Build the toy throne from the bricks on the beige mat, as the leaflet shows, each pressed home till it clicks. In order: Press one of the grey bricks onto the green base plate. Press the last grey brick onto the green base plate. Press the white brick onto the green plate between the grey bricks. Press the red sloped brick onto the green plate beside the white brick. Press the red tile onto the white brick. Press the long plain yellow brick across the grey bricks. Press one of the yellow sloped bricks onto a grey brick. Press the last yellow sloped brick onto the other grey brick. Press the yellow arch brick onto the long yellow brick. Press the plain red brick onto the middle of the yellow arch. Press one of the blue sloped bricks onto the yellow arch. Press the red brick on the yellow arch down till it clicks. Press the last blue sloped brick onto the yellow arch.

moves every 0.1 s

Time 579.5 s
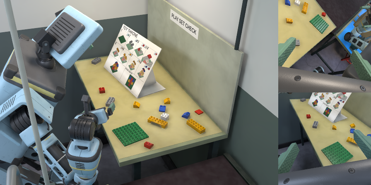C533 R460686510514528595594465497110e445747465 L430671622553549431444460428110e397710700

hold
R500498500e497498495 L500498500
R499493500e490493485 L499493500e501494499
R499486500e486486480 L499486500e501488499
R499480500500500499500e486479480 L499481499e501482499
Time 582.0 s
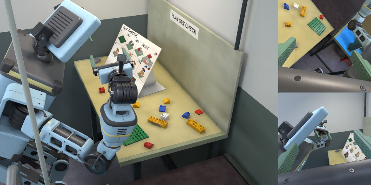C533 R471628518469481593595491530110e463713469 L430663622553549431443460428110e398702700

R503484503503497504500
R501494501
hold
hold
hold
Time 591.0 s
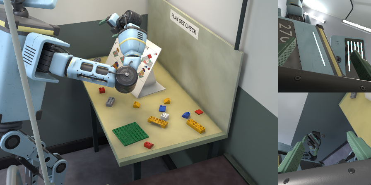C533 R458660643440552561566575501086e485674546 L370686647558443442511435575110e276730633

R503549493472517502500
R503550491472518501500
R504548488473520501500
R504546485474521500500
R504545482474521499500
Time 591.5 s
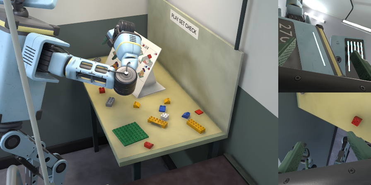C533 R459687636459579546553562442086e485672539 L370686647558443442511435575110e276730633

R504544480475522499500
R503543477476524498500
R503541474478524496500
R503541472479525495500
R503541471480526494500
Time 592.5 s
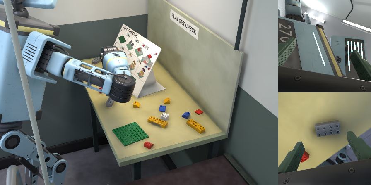C533 R462729608498600502479501402086e482676532 L370686646558443442511435575110e276730633

R500510492497506497500
R500505496499503499500
hold
R500500500
hold
R500501501
R499506501
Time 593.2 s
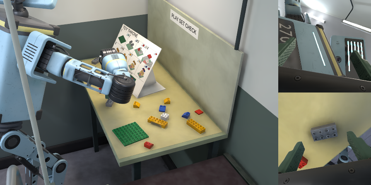C533 R462731606500600500476500403086e481677531 L370686647558443442511435575110e276730633

R498513501500499500500
R498519501
R499521501500499500500
R499520501
R499517501
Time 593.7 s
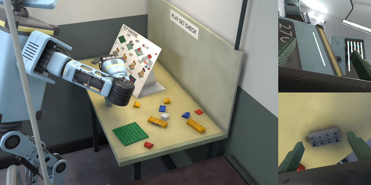C533 R461741607500600500477500403086e480681532 L370686647558443442511435575110e276730633

R500512500
R500508500
R500504500
hold
hold
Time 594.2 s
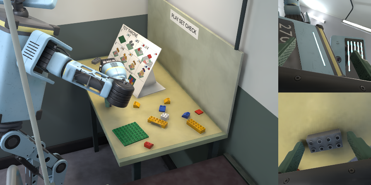C533 R461744607500600500477500403086e480683532 L370686647558443442511435575110e276730633

R500500500500500500460
R500500500500500500460
R500500500500500500460
R500500500500500500460
R500500500500500500490
R500500500500500500490
R500497500500500500490
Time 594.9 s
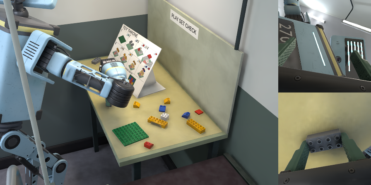C533 R461744607500600500477500403062e480683532 L370686647558443442511435575110e276730633

R500491500
R501483498500501500500
R503476495500502500500e503486495
R508477485500506500500e501480484
R514483471499513500500e496475468
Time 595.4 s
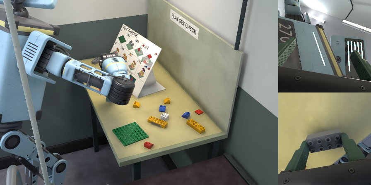C533 R462736605500600500475500403062e480677528 L370686647558443442511435575110e276730633

R519489461499517500500
R521492458500518500500
R522496457500518500500
R521498457500518500500
R521499457500518500500
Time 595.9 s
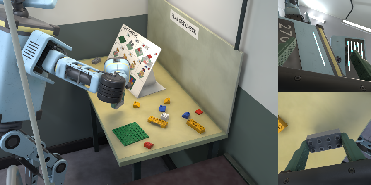C533 R474731581500600500442500419062e472659506 L370686647558443442511435575110e276730633

R522500458500518500500
R522502458500518500500
R521505458499518500500
R519507462499516500500e484482487
R515508471500513500500e487489489
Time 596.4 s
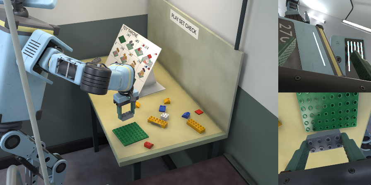C533 R485733558500600500418499443062e461643494 L370686647558443442511435575110e276730633

R510508481500509500500
R505508489500505500500
R503505495
R501502499
hold
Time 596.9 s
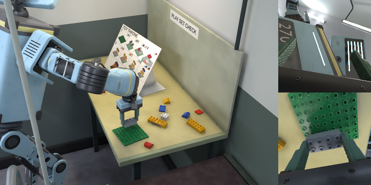C533 R488736552500600500413500450062e459642493 L370686647558443442511435575110e276730633

hold
R500502500500500499500
R501504500
R501506501501499499500
R501506500
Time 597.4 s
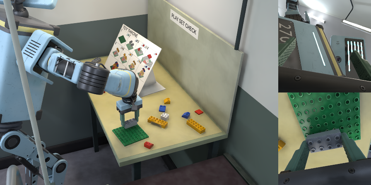C533 R489738552501600501414501450062e459642493 L370686647558443442511435575110e276730633

R500507500500500500500
R500507500
R500506500
R500505500
R500504500
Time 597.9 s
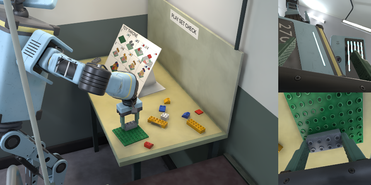C533 R489741552501600501414501450062e460644494 L370686647558443442511435575110e276730633

R500504500
hold
hold
R500506500
R500509500
R500512500
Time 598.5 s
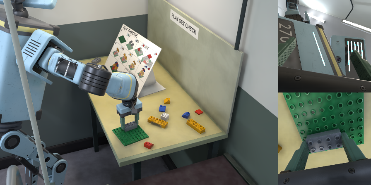C533 R489743552501600501414501450062e461644494 L370686647558443442511435575110e276730633

R500513500
R500514500
R500515500
R500516500
hold
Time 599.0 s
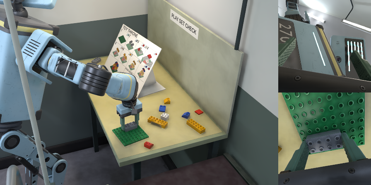C533 R489743552502600500414501450062e461645495 L369686647558443442511435575110e276730633

hold
R500507500
R500502500
R500500500
hold
hold
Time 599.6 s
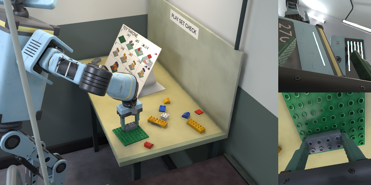C533 R489743552501600500414501450062e461645494 L370686647558443442511435575110e276730633

R499500500500500500514
hold
R500500500
hold
R500499500
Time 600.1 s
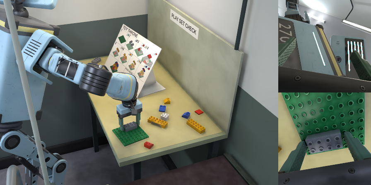C533 R489743552501600500414501450076e461644494 L370686647558443442511435575110e276730633

R500493500
R500486502
R497482509501497500500
R493481519501493499500
R488486535502488498500
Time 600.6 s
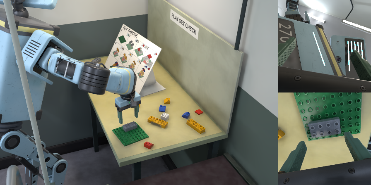C533 R487735558503600502418503443076e460643494 L370686646558443442511435575110e276730633

R484492547503485498500
R483494552503483497500
R483495553503482496500
R482497553503482496500
R482497553503483496500
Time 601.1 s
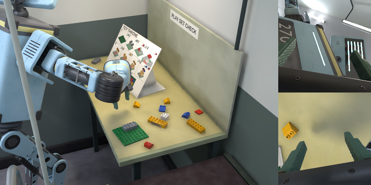C533 R477732587507599509441511420076e471659505 L370686646558443442511435575110e276730633

R483498553503483496500e521533538
R482498552503483496500
R482498553503483495500
R482499553503482495500
R483499552502483495500
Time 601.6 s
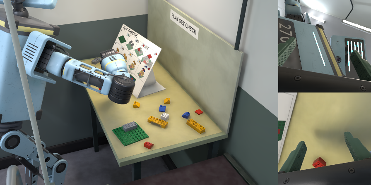C533 R467731617512598517472520406076e481677530 L370686646558443442511435575110e276730633

R482499553502483495500
R482499553502483494500
R482499552502483494500e500511554
R482499553502483494500e497506553
R482499553502483493500
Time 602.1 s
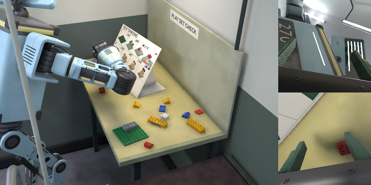C533 R457730647516596524507523403076e482685561 L370686647558443442511435575110e276730633

R482499553501483493500
R482501552501484493500
R482500553502484493500
R481501553501483493500
R481501552501483492500
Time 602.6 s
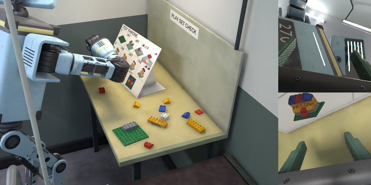C533 R447730676521593531541521411076e474686589 L370686646558443442511435575110e276730633

R482501552501484492500e479491543
R482502553501484492500
R482502553501484492500
R482502552500484492500
R482503552500484491500
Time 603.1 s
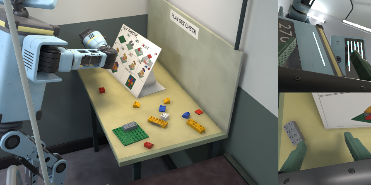C533 R437731705525589538569512428076e458681612 L370686647558443442511435575110e276730633

R482505551500485491500
R483505550500486491500
R487506540500488493500
R491506528500491495500
R495506517501495497500
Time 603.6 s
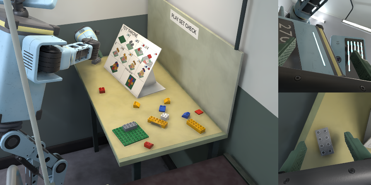C533 R430733727528586543584500445076e436677629 L370686647558443442511435575110e276730633

R498506509501498499500
hold
R500501500
hold
hold
R500506498500498500478
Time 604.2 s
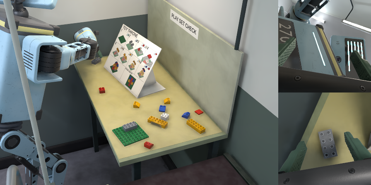C533 R430735728528585544584500446076e432677630 L370686647558443442511435575110e276730633

R500511496500497500500
R501514497
R501514499
R500512500
R500509500
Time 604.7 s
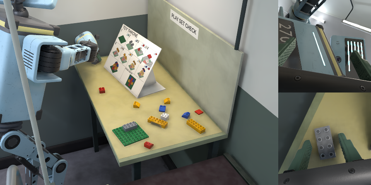C533 R430741727527585545586500448054e432681629 L370686647558443442511435575110e276730633

R500505500
hold
hold
R500500500500500500460
R500500500500500500460
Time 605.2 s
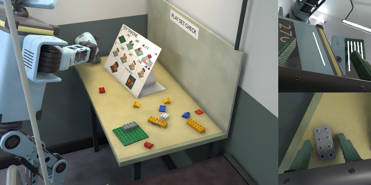C533 R430743727527585545586500448046e432681629 L370686647558443442511435575110e276730633

R500500500500500500460
R500500500500500500469
R500498500
R500493500
R501485500
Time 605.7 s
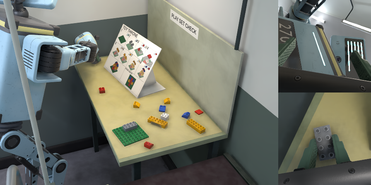C533 R430741727527585545586500448030e432681629 L370686647558443442511435575110e276730633

R502476498
R505469495
R514466484500501500500
R523467472500502500500
R529473463500503500500
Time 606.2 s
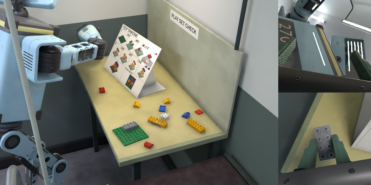C533 R436725720528585545585500447030e447675623 L370686647558443442511435575110e276730633

R530479460500504500500
R531484458499504500500
R531487457499504500500
R531490455500504500500
R529491454500504500500e532494460
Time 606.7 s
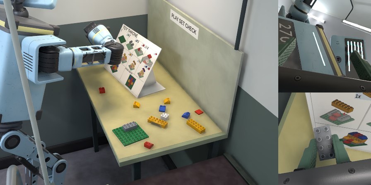C533 R452716697531585543581500441030e469672604 L370686647558443442511435575110e276730633

R529493453499504500500
R528494453499504500500
R527496452499504500500
R526497452499504500500
R525497451500504500500
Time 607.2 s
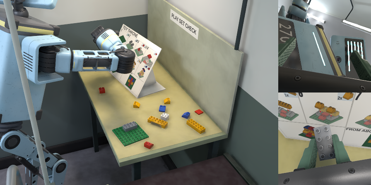C533 R467713670534585540576500435030e482670580 L370686647558443442511435575110e276730633

R523497452500504500500e513494451
R522499451499504500500e510492450
R521499450499504500500e506493448
R521500449500504500500e502493445
R520500449500504500500
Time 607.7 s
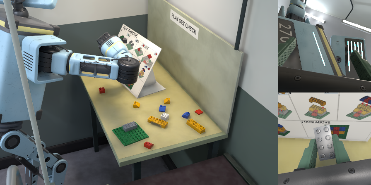C533 R479712643537585537571500429030e487667550 L370686647558443442511435575110e276730633

R518502449499504500500
R517502450500504500500
R516502449500504500500
R515503448500504500500
R514504448499504500500
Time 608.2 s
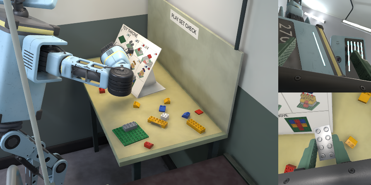C533 R488713614540585534565500424030e480662519 L370686647558443442511435575110e276730633

R513504447499504500500
R511506447500504500500
R510507447500504500500
R509507447499504500500e462480459
R509508448499504500500e461480464
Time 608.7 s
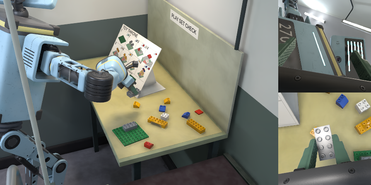C533 R494717584542585531559500419030e461651494 L370686647558443442511435575110e276730633

R508510448500504500500e459482468
R506512447500503500500e460480475
R505514448500503500500e463481480
R505516449500504500500
R504520451500504500500
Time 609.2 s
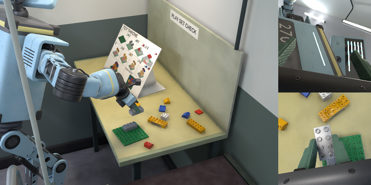C533 R497724555544585528554500416030e440640480 L370686647558443442511435575110e276730633

R502524455500503500500
R501525465500502500500
R501523477
R501518488499501500500
R500512496
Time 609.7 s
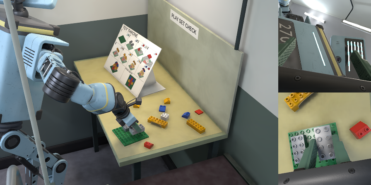C533 R498736539545585526551500414030e435640478 L370686647558443442511435575110e276730633

R500506500
hold
hold
hold
R499504500501500500500
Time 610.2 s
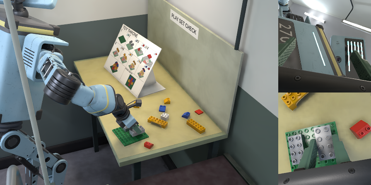C533 R498738539545585526550500414030e435641478 L370686647558443442511435575110e276730633

R498508500502500501500
R499508501
R499506500500500500500
R500504500
R500503500
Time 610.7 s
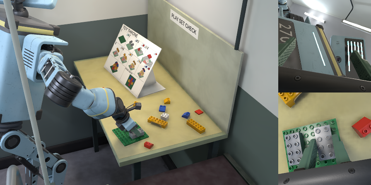C533 R497741539545585527551501414030e436644478 L370686647558443442511435575110e276730633

R500502500
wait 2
R500506500
R500509500
R500511500
R500513499499501502500
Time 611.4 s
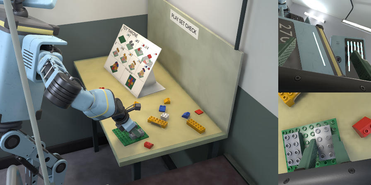C533 R497742539546584528551501414030e436645478 L370686647558443442511435575110e276730633

R500514499
R500515499
hold
R499515499
hold
hold
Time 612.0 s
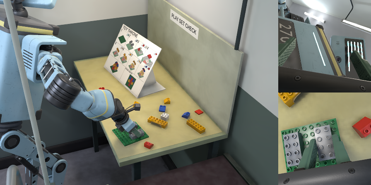C533 R497742539547584528551500414030e436646478 L369686647558443442511435575110e276730633

R500508499
R500502500500500503500
R500501500
hold
hold
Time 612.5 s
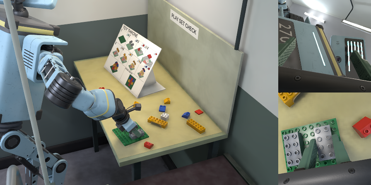C533 R497742539545585528551501414030e436645478 L370686647558443442511435575110e276730633

R499501500
R499501500500500501516
hold
hold
hold
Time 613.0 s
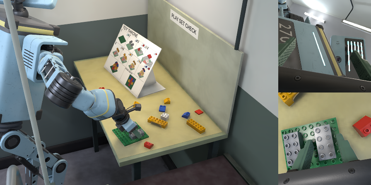C533 R497743539545585528551501414046e436645478 L370686647558443442511435575110e276730633

R500499500
R500494500
R501487500500501500500
R503481503499503500500
R507478507498507501500
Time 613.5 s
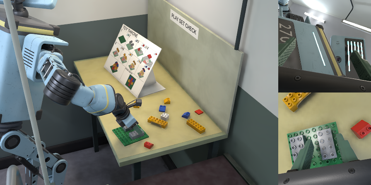C533 R498736540546585525547501412046e435642478 L370686646558443442511435575110e276730633

R514482514498514501500
R521488522498520501500
R527492525497524500500
R529494526497526499500
R528496527497526497500
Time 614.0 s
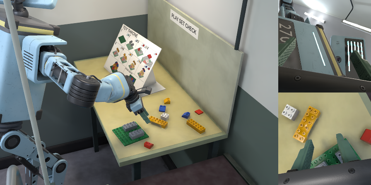C533 R511730552551586501508497400046e451650486 L370686647558443442511435575110e276730633

R527498527497526495500
R528499527498526493500
R527501526498525492500
R527503526498524491500
R525504525499523490500
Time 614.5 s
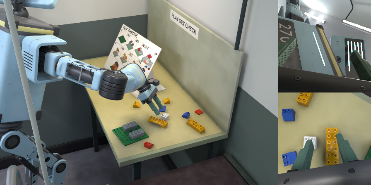C533 R527731567556578472460496408046e475659510 L370686647558443442511435575110e276730633

R520506521499518491500
R515507516499513492500e515508534
R509508509500508495500
R504507504500504497500
hold
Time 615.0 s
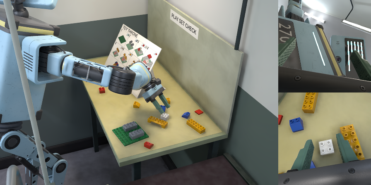C533 R533734573558572461444500417046e482664526 L370686647558443442511435575110e276730633

R500502500
hold
hold
R501506501
R502511502500499500500
R501514501
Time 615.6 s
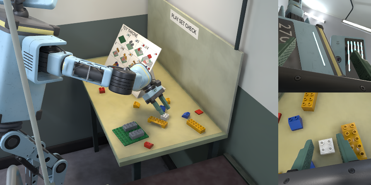C533 R533737573558572461444500417046e483665527 L370686647558443442511435575110e276730633

R500515500
R500513500
R500508500
R500505500
hold
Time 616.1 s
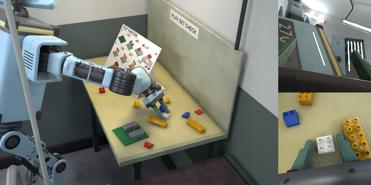C533 R533742573558572461445500417046e483667529 L370686647558443442511435575110e276730633

hold
hold
R500500500500500500460
R500500500500500500460
R500500500500500500460
R500500500500500500469
